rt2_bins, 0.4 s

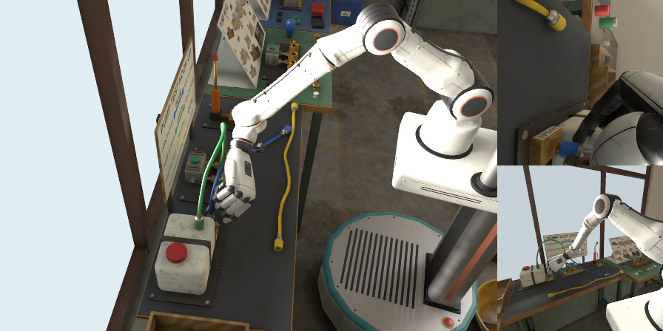R 647 444 72, 52 53 -67, -72 70 -1, 4, tips 21 50 176, 22 87 178, 10 64 89, -15 61 79, -31 60 72. Camera 352 1202 1115, 18 -67 -72, -95 -30 4

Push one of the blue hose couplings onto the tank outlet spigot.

0 129 129 135 133 133 128 230 125 99 137 124 153 136 127 126 140 128 125 136 129 125 138
